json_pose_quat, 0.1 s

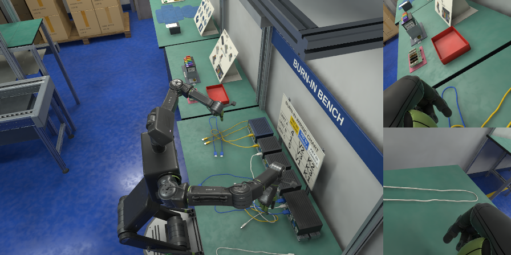R 516 -271 114, 10 -17 -98, -82 -57 1, 16, tips 15 25 124, 15 69 125, 6 43 74, -10 40 66, -22 39 60. L 430 402 171, 17 1 -99, 0 -100 -1, 11, tips 15 -28 125, 15 -66 125, 6 -43 74, -10 -40 66, -21 -39 60. Base. Camera 103 -976 1498, 7 71 -70, 98 -17 -8
{"right": {"position": [0.516, -0.271, 0.114], "rotation": [0.052, 0.883, -0.459, 0.084], "gripper": 0.016, "thumb": [0.015, 0.025, 0.124], "index": [0.015, 0.069, 0.125], "middle": [0.006, 0.043, 0.074], "ring": [-0.010, 0.040, 0.066], "little": [-0.022, 0.039, 0.060]}, "left": {"position": [0.430, 0.402, 0.171], "rotation": [0.005, -0.996, -0.002, -0.084], "gripper": 0.011, "thumb": [0.015, -0.028, 0.125], "index": [0.015, -0.066, 0.125], "middle": [0.006, -0.043, 0.074], "ring": [-0.010, -0.040, 0.066], "little": [-0.021, -0.039, 0.060]}, "base": [0.000, 0.000, 0.000]}

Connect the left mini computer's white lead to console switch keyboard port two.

{"right": {"position": [0.489, -0.268, 0.109], "rotation": [0.058, 0.799, -0.595, 0.068], "thumb": [0.015, 0.024, 0.124], "index": [0.015, 0.068, 0.125], "middle": [0.006, 0.044, 0.074], "little": [-0.021, 0.039, 0.060]}, "left": {"ring": [-0.010, -0.041, 0.065], "little": [-0.021, -0.039, 0.059]}}
